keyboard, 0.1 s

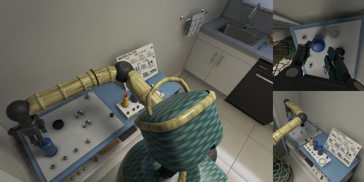R -403 785 353, 0 100 0, -32 0 95, 52. Camera 986, 8 73 67, 99 -11 0

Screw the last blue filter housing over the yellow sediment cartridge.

> f5
